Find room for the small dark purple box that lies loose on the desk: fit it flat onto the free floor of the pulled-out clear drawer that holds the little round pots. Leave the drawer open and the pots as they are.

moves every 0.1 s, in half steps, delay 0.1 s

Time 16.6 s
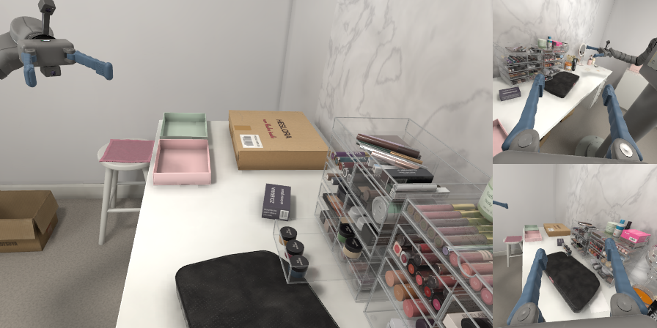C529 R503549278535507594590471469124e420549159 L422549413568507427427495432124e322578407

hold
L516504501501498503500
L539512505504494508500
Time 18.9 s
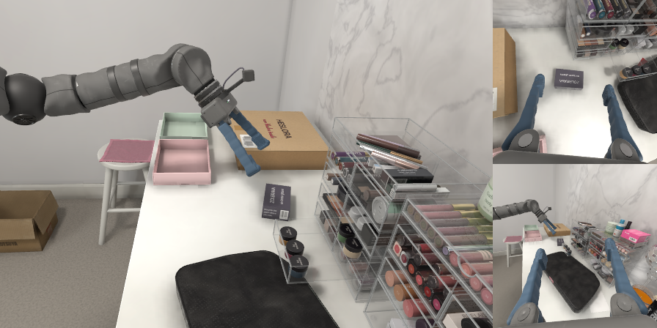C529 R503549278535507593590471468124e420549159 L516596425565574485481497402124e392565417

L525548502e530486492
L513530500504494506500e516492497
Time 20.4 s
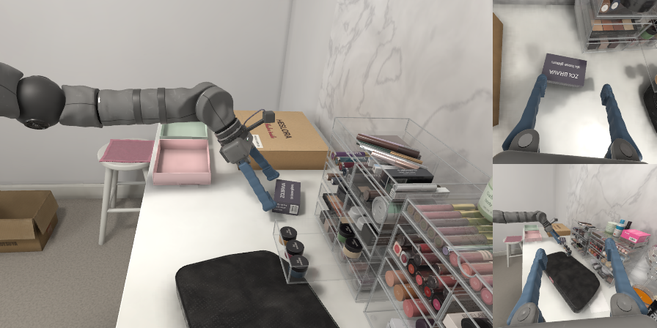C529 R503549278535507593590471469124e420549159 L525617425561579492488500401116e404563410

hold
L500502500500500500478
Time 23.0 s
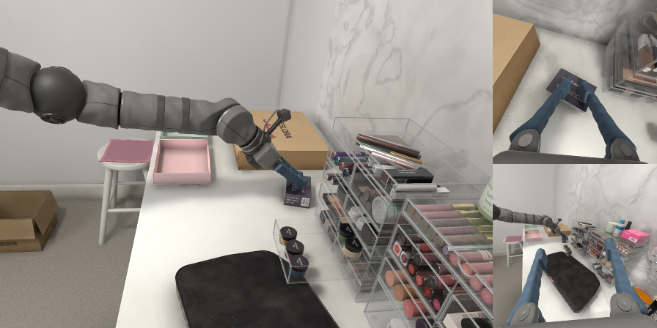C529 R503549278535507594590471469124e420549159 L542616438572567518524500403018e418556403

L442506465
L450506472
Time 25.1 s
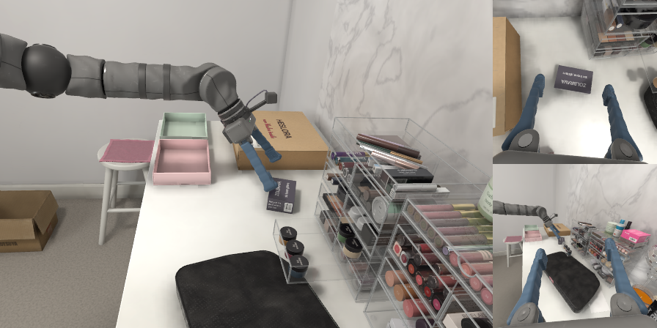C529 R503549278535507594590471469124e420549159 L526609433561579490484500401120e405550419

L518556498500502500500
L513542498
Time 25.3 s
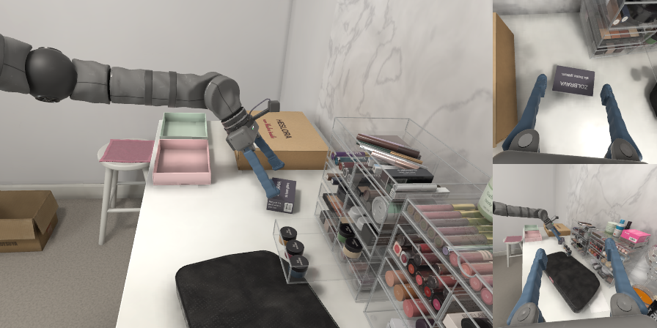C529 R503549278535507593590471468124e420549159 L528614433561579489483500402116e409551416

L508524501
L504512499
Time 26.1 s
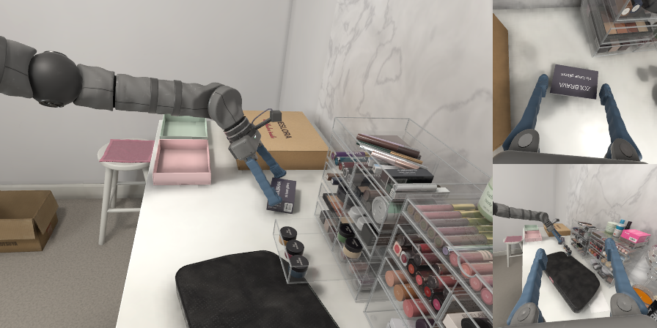C529 R503549278535507594590471469124e420549159 L529619433561579489483500402100e413552412

hold
hold
hold
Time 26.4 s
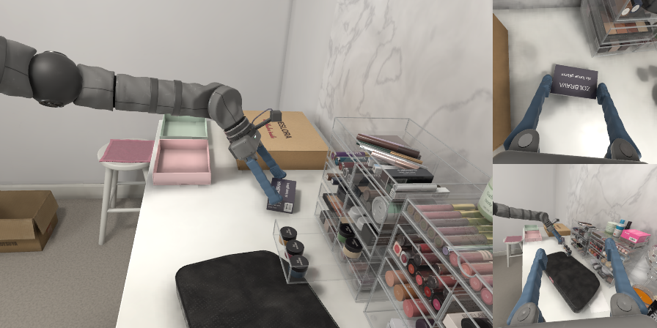C529 R503549278535507594590471469124e420549159 L529619433561579489483500402096e413552412

L494478498
L489454494501498503500
L486424480502492505500
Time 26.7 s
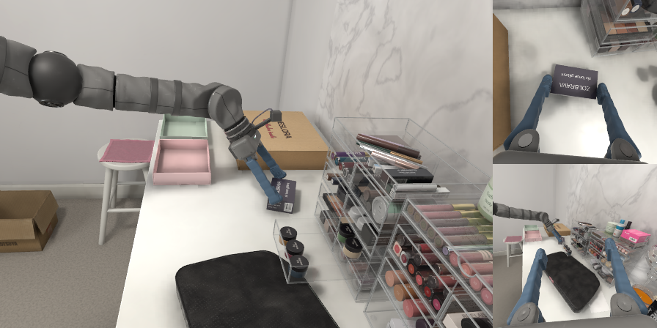C529 R503549278535507594590471469124e420549159 L529618433561579489483500402096e412552412

L489408464501488509500
L498400440500486511500
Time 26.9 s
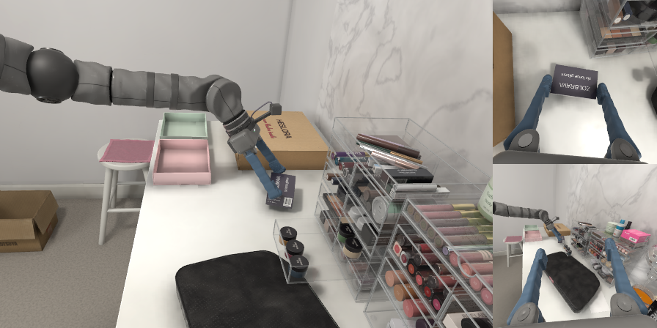C529 R503549278535507594590471469124e420549159 L528613432560580491484500401096e409551415

L506404422500484513500
L514416403500484513500
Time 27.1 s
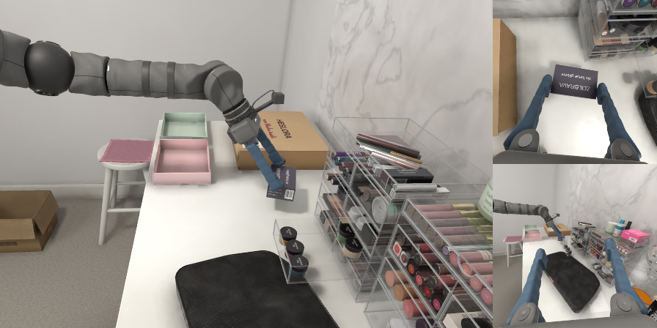C529 R503549278535507594590471469124e420549159 L527605428558581493488500401096e407548419

L522428395500484513500
L526442388500484513500
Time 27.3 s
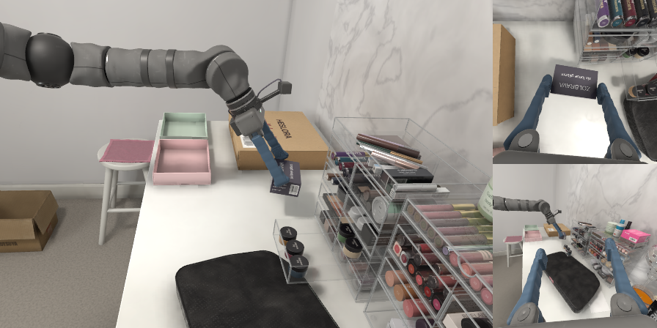C529 R503549278535507594590471469124e420549159 L528597420555583496493500400096e409544419

L532452384500484513500
L534464378500484513500
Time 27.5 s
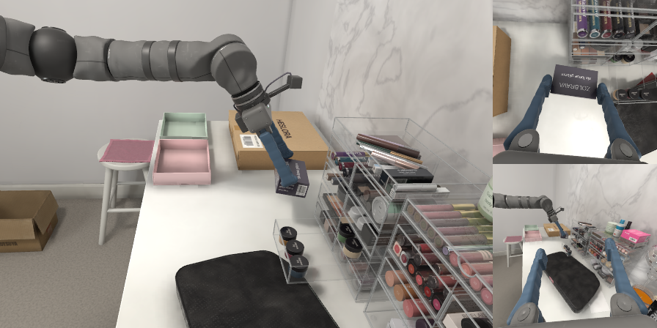C529 R503549278535507594590471469124e420549159 L530592411552585499497500400096e413541417

L536472377500484513500e572458438
L537482375498486512500e574450433
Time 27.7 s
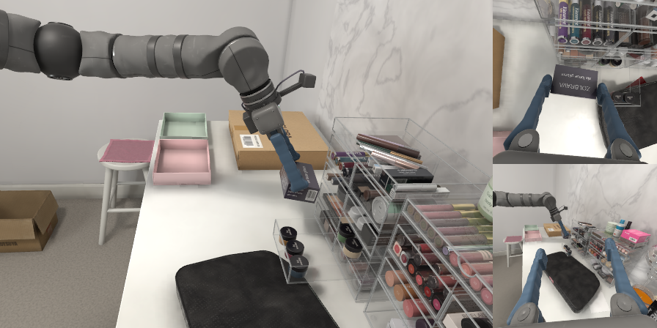C529 R503549278535507594590471469124e420549159 L533588401549587501502500400096e418538413

L538488378499486510500e574452422
L536500390499486510500e567462417
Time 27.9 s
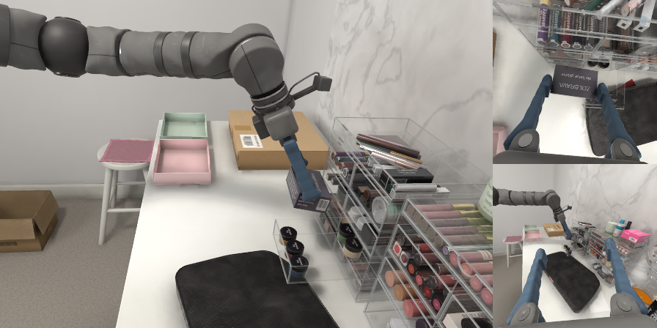C529 R503549278535507594590471469124e420549159 L536587391546589503507500400096e425535408

L531508405499488508500e557468420
L524512430
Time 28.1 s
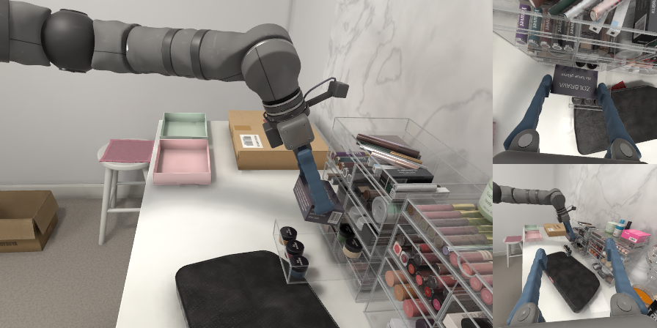C529 R503549278535507593590471469124e420549159 L539586381543590504511500401096e430531401

L517514451
L510512472
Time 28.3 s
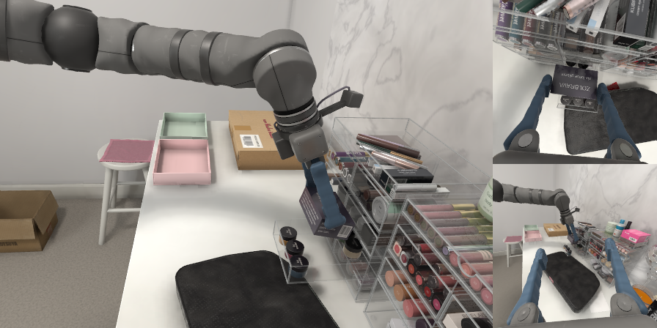C529 R503549278535507593590471468124e420549159 L541587374541591506514500401096e434529395

L506510483500500500500
hold
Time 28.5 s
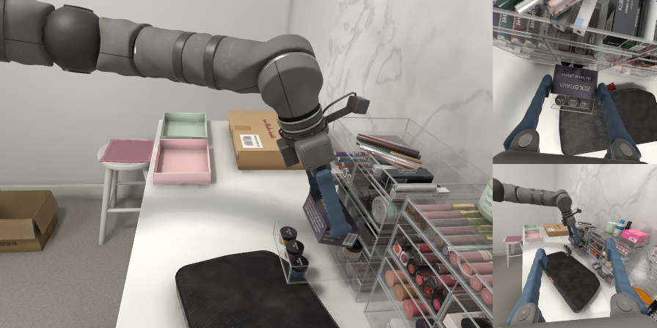C529 R503549278535507594590471469124e420549159 L543588371541591506514500401096e436529392

hold
hold
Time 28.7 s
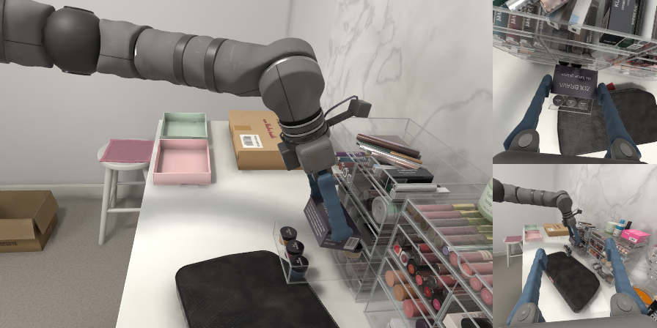C529 R503549278535507594590471469124e420549159 L543589370541591506514500401096e436529391

hold
L501520498
L503538497
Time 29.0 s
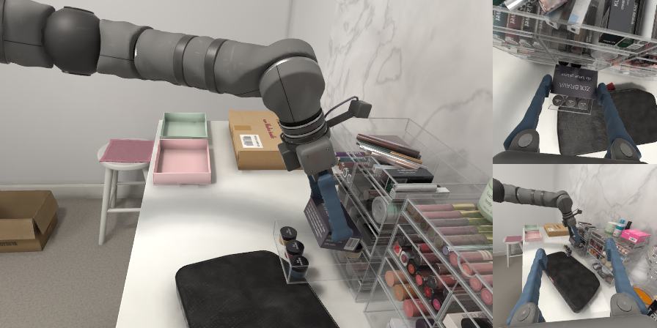C529 R503549278535507594590471469124e420549159 L543589370541591506514500401096e436529391

L502554494
L503552497
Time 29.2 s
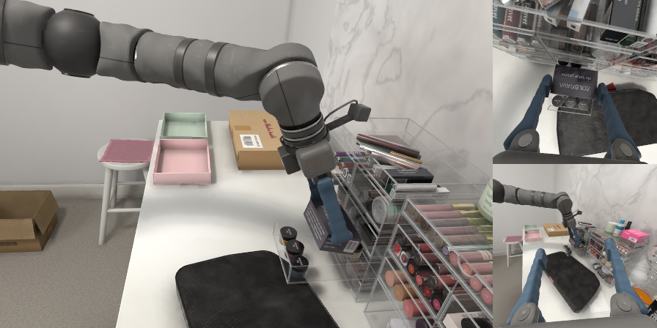C529 R503549278535507594590471469124e420549159 L543592370541591506514500401096e436530390

L501548498
L501540498
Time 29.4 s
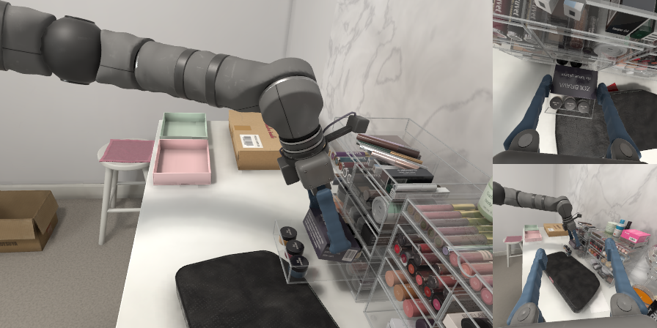C529 R503549278535507594590471469124e420549159 L543596370541591506514500401096e436533389

L500526500
hold
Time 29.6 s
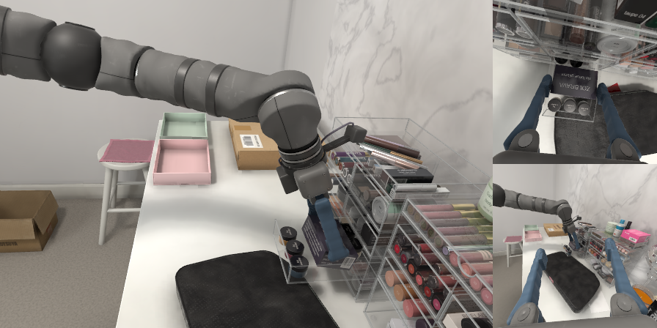C529 R503549278535507594590471469124e420549159 L543600370541591506514500401096e436534388

hold
hold
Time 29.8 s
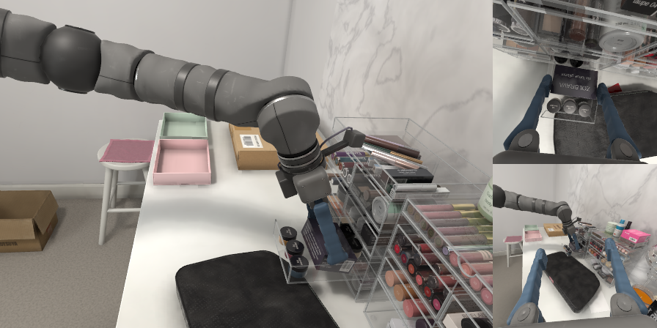C529 R503549278535507594590471469124e420549159 L543601370541591506514500401096e436535388

L500504500502500501512
hold
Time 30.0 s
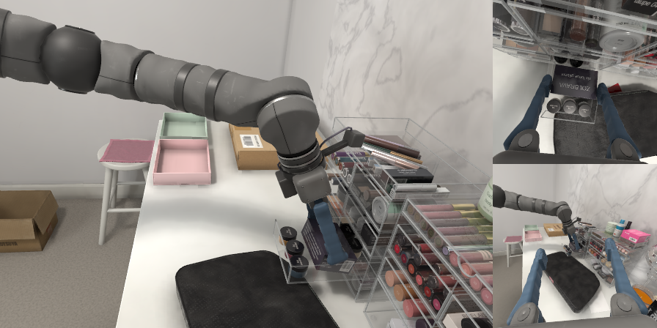C529 R503549278535507594590471469124e420549159 L543601370541591505514499401096e436535388

hold
hold
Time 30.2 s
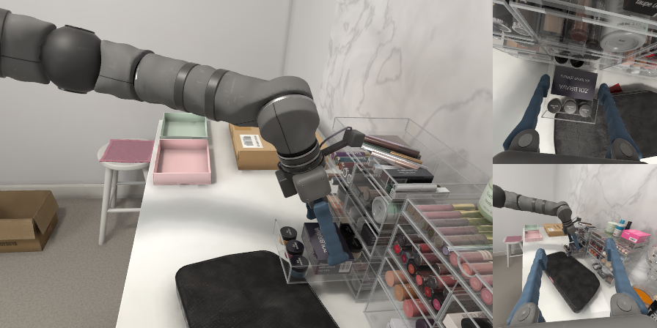C529 R503549278535507594590471469124e420549159 L543601370541591506514500401108e436535388

L494492500
L485472499501500498500
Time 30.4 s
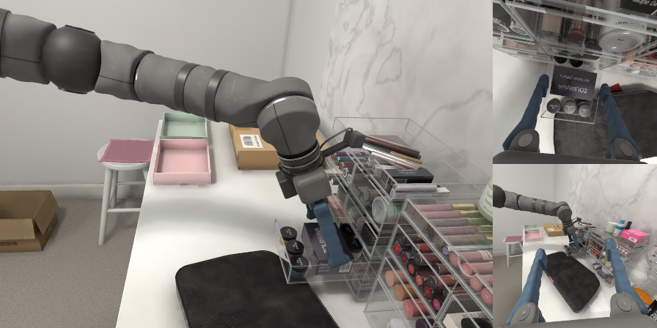C529 R503549278535507594590471469124e420549159 L543601369541591506514500401108e436535387

L468444495499500496507
L448420492500500494500
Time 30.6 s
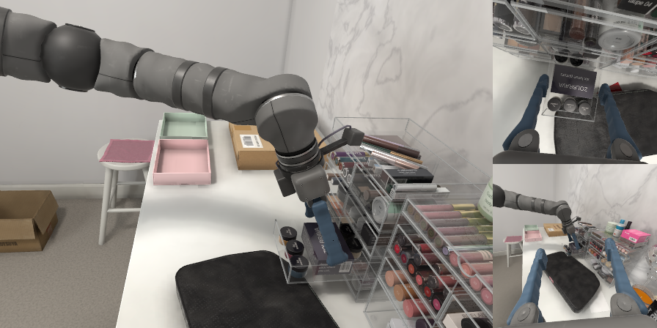C529 R503549278535507594590471469124e420549159 L542599369541591506514500401113e436535389

L423412490500502494504
L405414488500502494500
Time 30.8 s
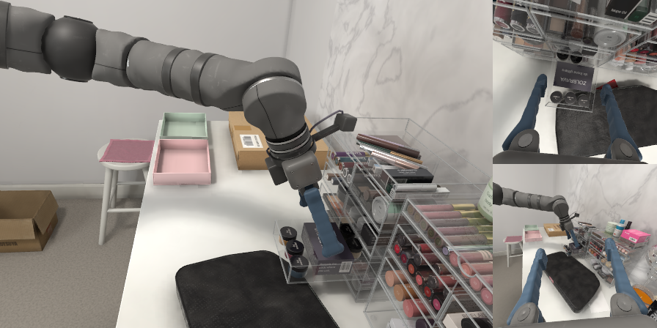C529 R503549278535507594590471469124e420549159 L538592369543590506514500401119e433533395

L395424485500502494504
L395436485500502494500
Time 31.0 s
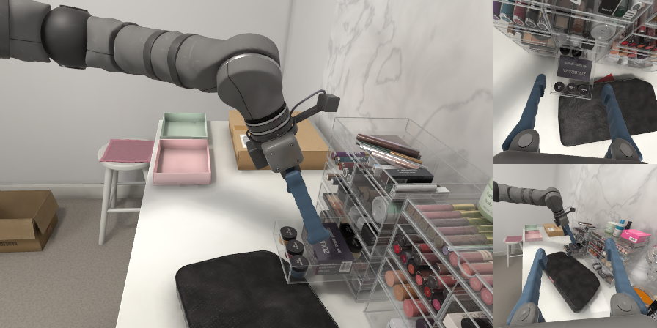C529 R503549278535507594590471469124e420549159 L530585368546589506513500401123e429530403

L410450486
L431468491501502498500
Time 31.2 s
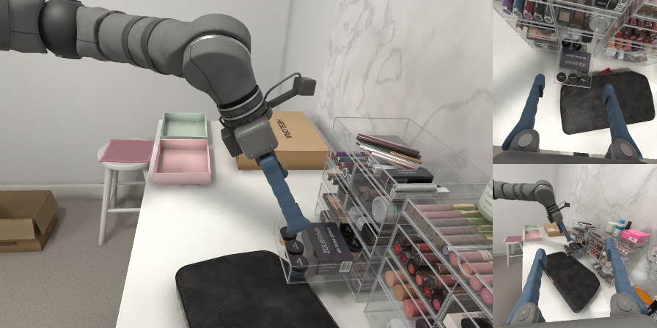C529 R503549278535507594590471469124e420549159 L521580366548588506513500401123e424528411

L458480494
L478490497500502500500
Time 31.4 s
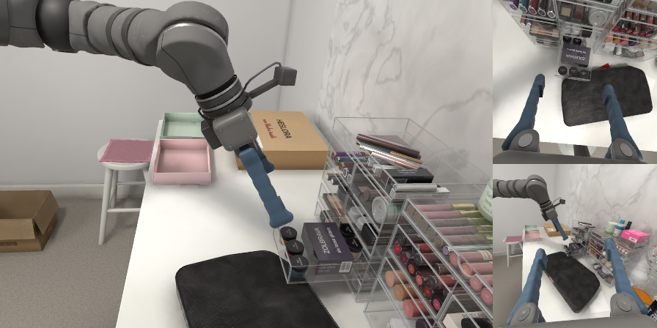C529 R503549278535507594590471469124e420549159 L516577366549587506512500401123e421527415

hold
hold
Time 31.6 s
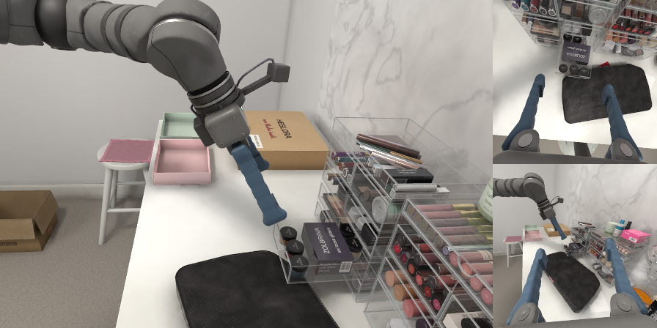C529 R503549278535507594590471469124e420549159 L514576365549587506512500401123e419526416

hold
hold
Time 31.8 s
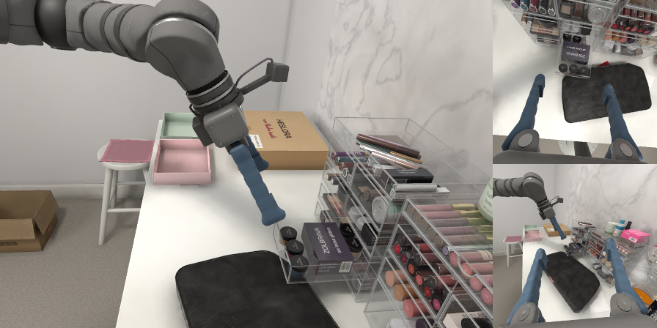C529 R503549278535507594590471469124e420549159 L514576365549587506512500401123e419526416

hold
hold
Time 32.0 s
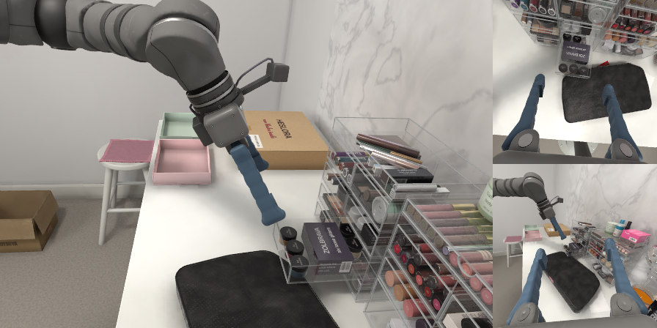C529 R503549278535507594590471469124e420549159 L514576365549587506512500401123e419526416

hold
hold
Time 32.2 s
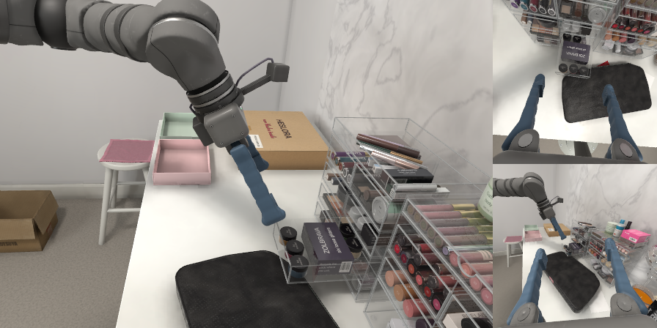C529 R503549278535507594590471469124e420549159 L514576365549587506512500401123e419526416

hold
hold
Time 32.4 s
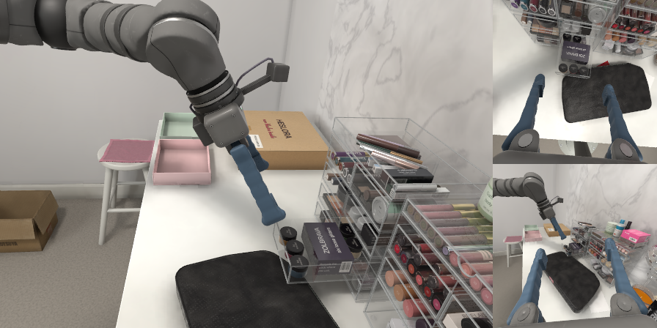C529 R503549278535507594590471469124e420549159 L514576365549587506512500401123e419526416

done
